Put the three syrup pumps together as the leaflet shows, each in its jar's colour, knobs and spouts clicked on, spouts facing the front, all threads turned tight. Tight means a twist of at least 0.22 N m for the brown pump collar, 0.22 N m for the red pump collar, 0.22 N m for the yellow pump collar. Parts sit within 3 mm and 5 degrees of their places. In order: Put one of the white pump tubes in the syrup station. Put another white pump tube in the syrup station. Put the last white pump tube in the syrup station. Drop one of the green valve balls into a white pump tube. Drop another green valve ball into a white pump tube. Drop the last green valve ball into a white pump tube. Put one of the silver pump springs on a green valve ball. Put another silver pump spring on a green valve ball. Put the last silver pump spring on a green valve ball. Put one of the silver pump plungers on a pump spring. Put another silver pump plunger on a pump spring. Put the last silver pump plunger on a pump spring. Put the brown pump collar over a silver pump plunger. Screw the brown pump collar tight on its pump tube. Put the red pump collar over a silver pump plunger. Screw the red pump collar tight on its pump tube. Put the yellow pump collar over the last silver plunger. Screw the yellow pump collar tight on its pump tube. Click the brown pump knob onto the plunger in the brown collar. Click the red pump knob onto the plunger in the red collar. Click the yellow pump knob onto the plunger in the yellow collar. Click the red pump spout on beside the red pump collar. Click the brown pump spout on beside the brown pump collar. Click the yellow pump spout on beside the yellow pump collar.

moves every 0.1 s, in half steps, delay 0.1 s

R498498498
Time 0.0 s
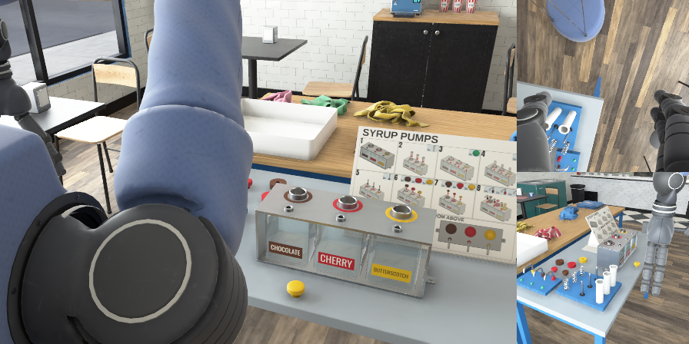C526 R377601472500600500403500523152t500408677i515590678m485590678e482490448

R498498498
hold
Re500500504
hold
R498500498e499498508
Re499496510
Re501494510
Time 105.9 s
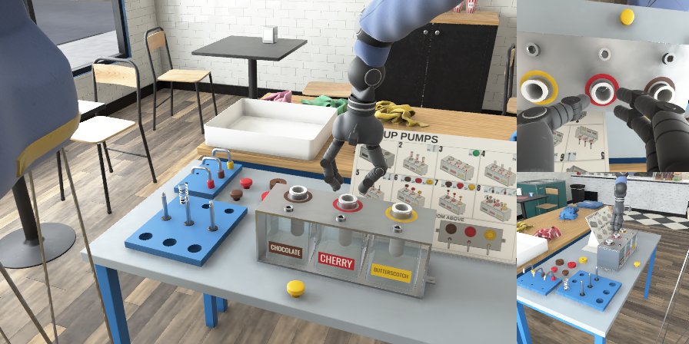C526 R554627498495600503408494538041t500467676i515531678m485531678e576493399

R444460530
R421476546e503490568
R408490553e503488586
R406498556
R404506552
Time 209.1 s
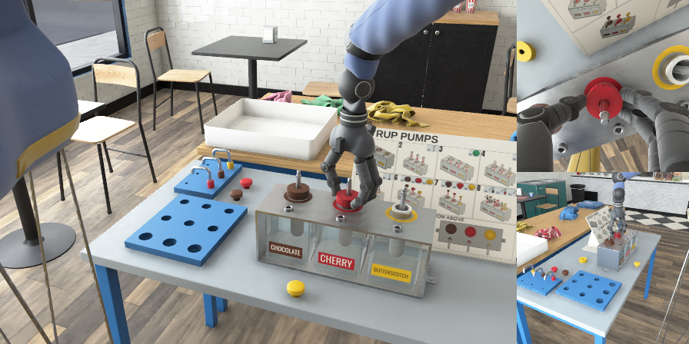C526 R554637498500600500551500414046t500465676i515535678m485534678e576495408

R498496500500594498500
R498496500500594500500e500502502
R498496500500594500500
R498496500500594498500
R498496498500596498500
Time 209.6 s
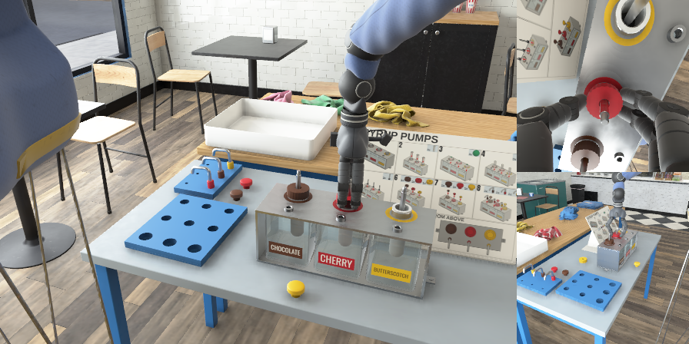C526 R554637498500600500466500406046t500465676i515535678m485534678e576495408

R500496498500598498500e500500502
R500496498500598500500
R498496498500596500500
R498496498500594498500
R498498498500594498500
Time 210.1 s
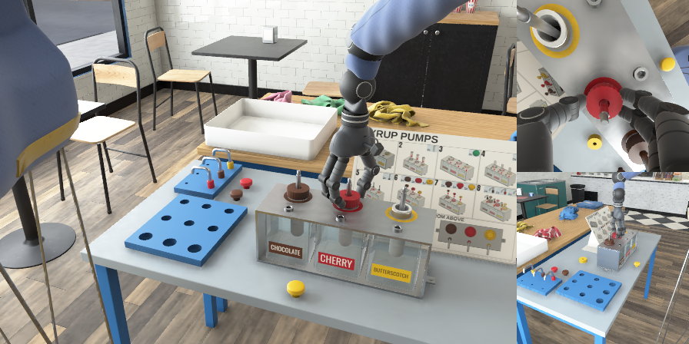C526 R555637497500600500405500468046t500465676i515535678m485534678e576496407

R498496498500594500500e500502500
R498496498500594500500
R498498498500596498500
R498496496500596498500
R498496496500594500500e500500500
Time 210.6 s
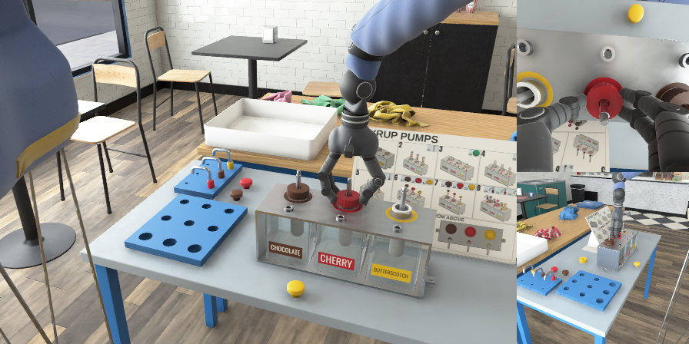C526 R555637497500600500415500553046t500465676i515534678m485534678e576497406

R498498498500594500500
R496496498500594498500
R496496498500594498500
R496498498500594498500
R496496498500594500500e500498502
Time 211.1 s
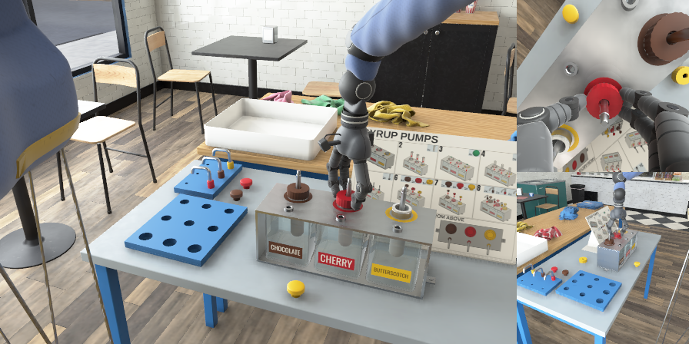C526 R554637497500600500487500599046t500465676i515534678m485534678e576498406

R496496498500594500500
R496498498500594498500
R496496498500594498500
R496496498500594500500
R496498498500584500500
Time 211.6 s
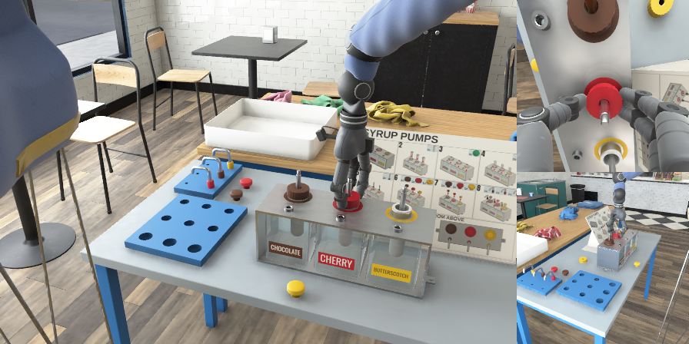C526 R554638497500600500568500573046t500465676i515534678m485534678e576498405

R496496498500548500500
hold
hold
Rt500517495i500485496m500486497
R496496498500498500500t500508499i500493499m500494499
R496496498500496500500t500499500i500501500m500501500
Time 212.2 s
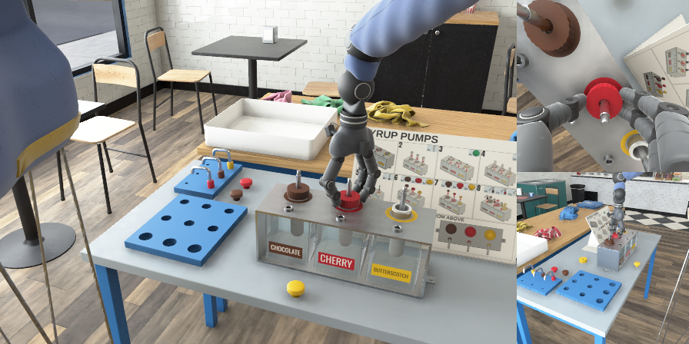C526 R554638497500600500587500550046t500465676i515534678m485534678e576498405

R498496498500494500500t500498500i500502500m500502500
R498498498500488500500t500497500i500502500m500502500
R498498498500478500500t500497500i500503500m500503500e501494508
R498498498500456500500t500497500i500503500m500503500
R498496500500432500500i500503500m500503500
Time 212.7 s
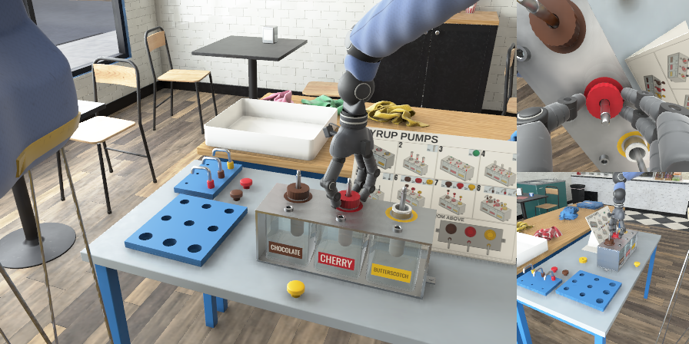C526 R554638497500600500579500561054t500461676i515538679m485538678e576497406

R500496496500416500500
R500496498500408500500t500499500i500501500
R500496498500406500500t500499500
R498496498500406500500
R500496498500406500500t500499500e500494506
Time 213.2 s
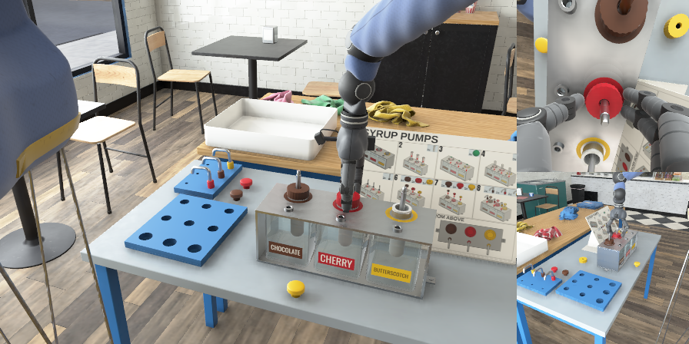C526 R554638497500600500510500600058t500459676i515540678m485540678e576498405

R500496500500406500500
R498496502500406500500
R498498498500406500500
R500498500500404500500
R500496500500406500500e501494508
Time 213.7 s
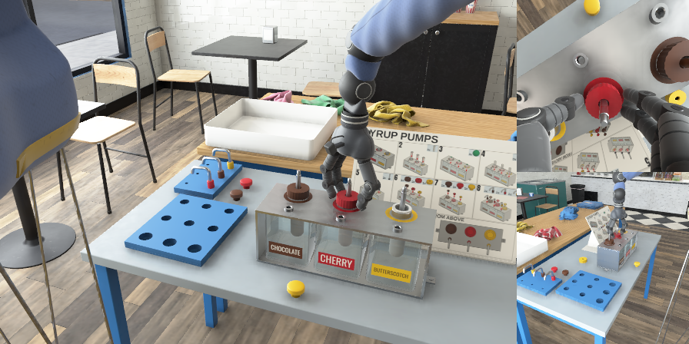C526 R555638497500600500429500571059t500459676i515540678m485540678e576497406

R498496500500406500500
R496496502500406500500
R496498500500406500500
R498496500500406500500
R498496500500406500500
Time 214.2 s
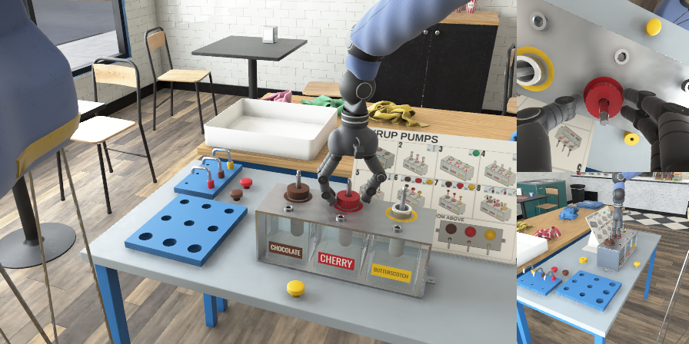C526 R555638498500600500401500490059t500459676i515540678m485540678e576496407

R496496500500406500500e500498506
R496496500500406500500
R496496500500406500500
R496498498500406500500e500498504
R496498498500406500500
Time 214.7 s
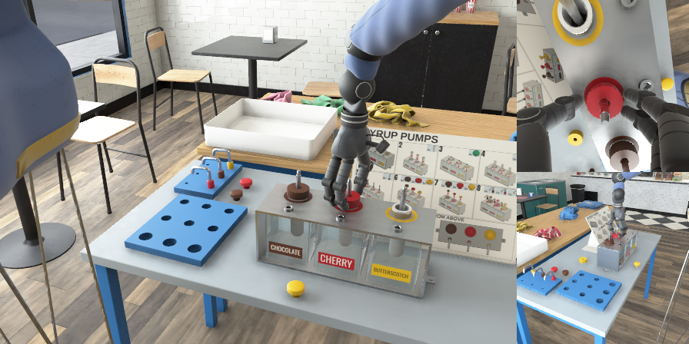C526 R555638498500600500445500417059t500459676i515540678m485540678e576495408

R494496500500406500500
R494496498500406500500e500498504
R496496498500412502500
R496496498500444502500
R496498496500480500500
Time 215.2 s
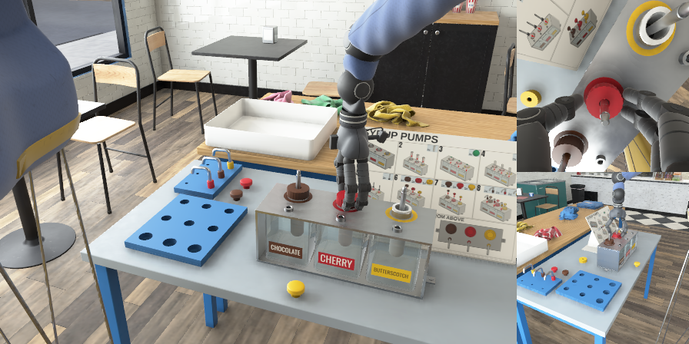C526 R554638498500600500525500403059t500459676i515540678m485540678e576495409

hold
hold
R498496500t500504500i500495500m500496500
R498496500500502500500t500505500i500494500m500495500
R498496498500504500500m500495500
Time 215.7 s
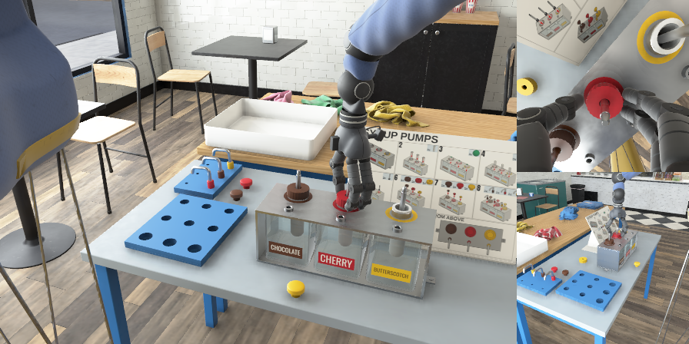C526 R554638498500600500528500404053t500462676i515537679m485537678e576495409

R498496498500506500500t500505500i500499499m500495500
R498496500502512500500t500505500m500501500
R498496500502522500500t500503499i500496499m500497499
R498496498500544498500t500510497i500489498m500490498e500498504
R498498498500564498500t500517495i500483496m500484496
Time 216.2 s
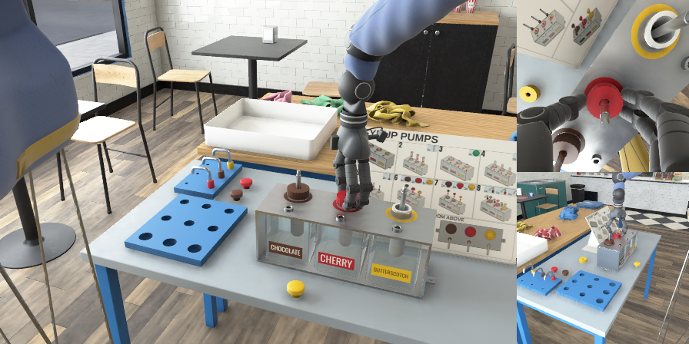C526 R554638498500600500508500400048t500465676i515535678m485535678e576495408

R498496500500582500500t500519494i500484496m500484496
R500496500500592500500i500483496
R500496500500596500500t500519495e500502502
R500496498500598498500
R500496498500598498500
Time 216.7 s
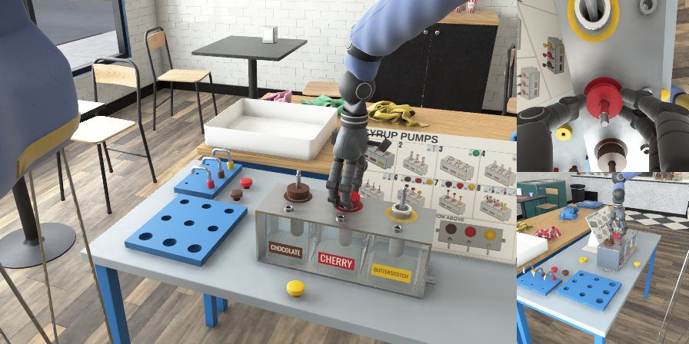C526 R555638498500600500431500428046t500466676i515535678m485534678e576495408

R500496498500598500500
R500496498500596500500e500502500
R498496496500596498500
R498496496500598498500
R498496496500598500500
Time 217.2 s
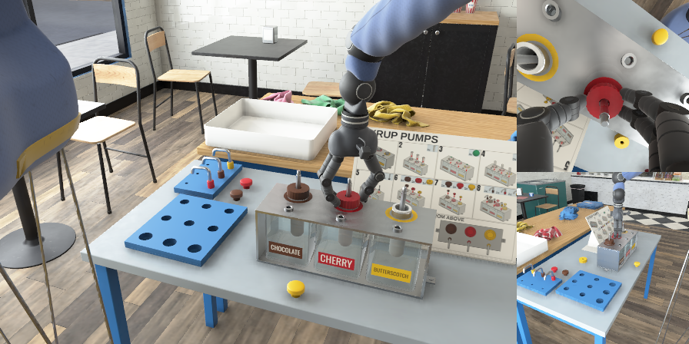C526 R555638497500600500401500510046t500466676i515534678m485534678e576496407

R498496496500598500500e500500500
R498496496500598498500
R496496496500596498500
R496496496500596500500
R496496496500598500500
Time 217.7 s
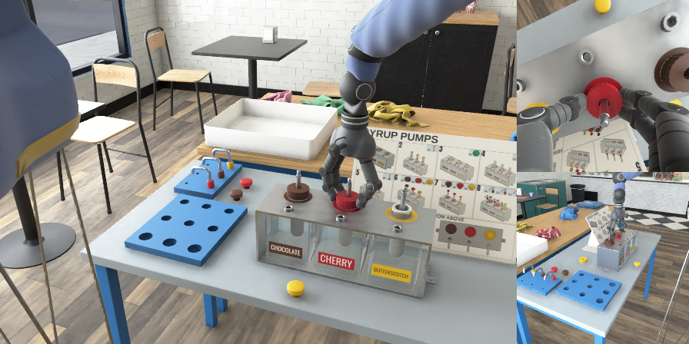C526 R555638497500600500447500585046t500465676i515534678m485534678e576497406

R496496496500598498500e500502502
R496496498500594498500
R496496498500582500500
R496496498500566500500
R496496498500552500500
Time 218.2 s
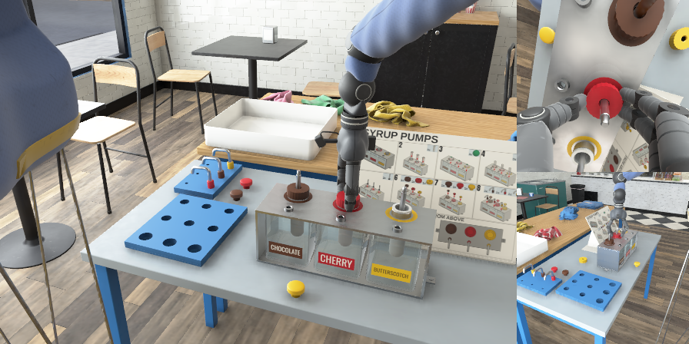C526 R554638497500600500523500597046t500465676i515534678m485534678e576498405

R496496498500540500500e500494506
R496496498500530500500
R496496498500522500500
R496496498500512500500
hold
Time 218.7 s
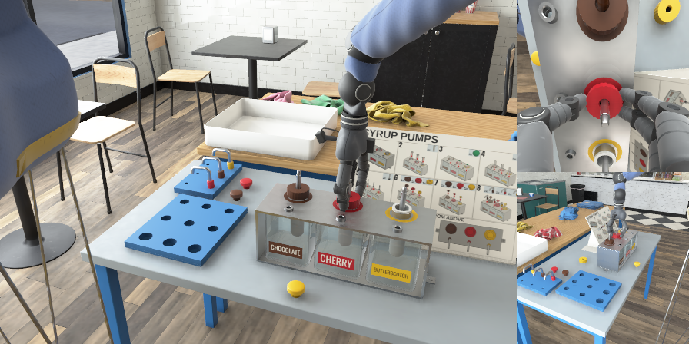C526 R554638497500600500547500588046t500465676i515534678m485534678e576497406

hold
Rt500513497i500490498m500490498
R496494498t500503500i500498500m500498500
Rt500499500i500501500m500501500
Rt500498500i500502500m500502500
Rt500497500i500503500m500503500
R498492498t500495500i500505500m500504500
R498474498t500489500i500510500m500511500
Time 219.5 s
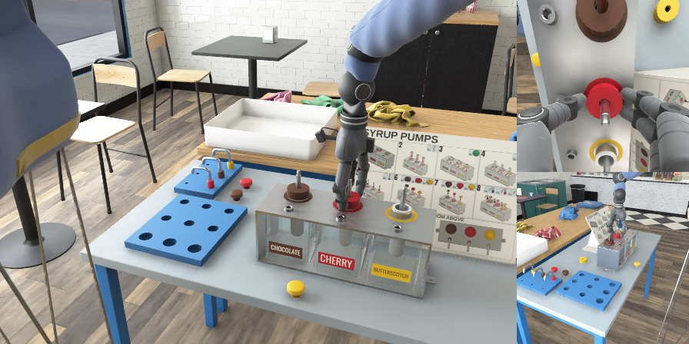C526 R554638497500600500547500588053t500462677i515538678m485538678e576497406

R498454498t500491500i500508500m500508500
R498430500
R498418502
R493428509
R486450521
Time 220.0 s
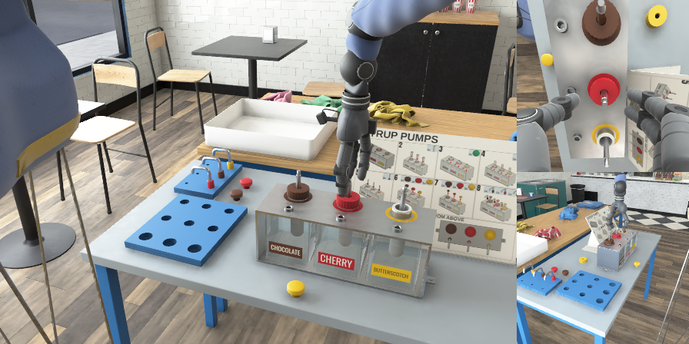C526 R554623497500600501547499588071t500452677i515546678m485546678e576494400

R476478546
R465502569
R460522579498490498500
R460530577500476500500e496508597
R463532569500456500500e493508587
